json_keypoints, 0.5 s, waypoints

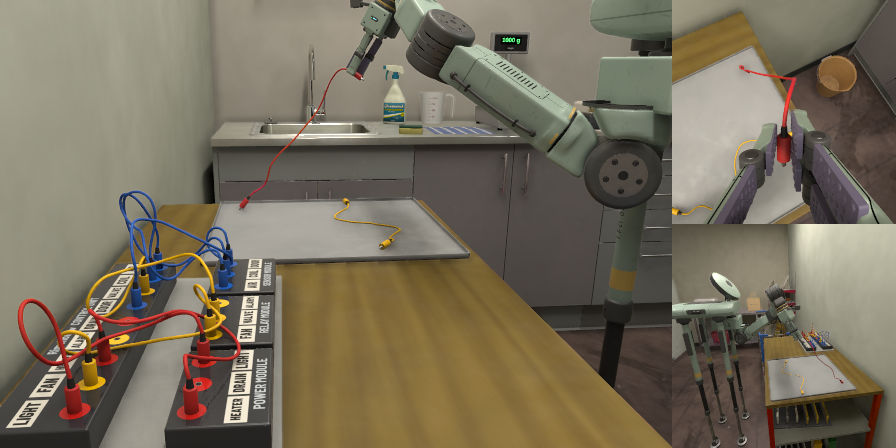R 589 -531 342, 44 -24 -87, -47 -88 0, 12. Base. Camera 768 894 357, -9 -96 -27, -100 9 0
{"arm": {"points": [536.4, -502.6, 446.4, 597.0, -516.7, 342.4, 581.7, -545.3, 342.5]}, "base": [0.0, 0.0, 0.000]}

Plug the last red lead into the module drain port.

{"arm": {"points": [557.6, -458.2, 547.8, 631.5, -502.1, 462.5, 610.7, -525.6, 462.4]}, "base": [0.2, 0.5, 0.000]}
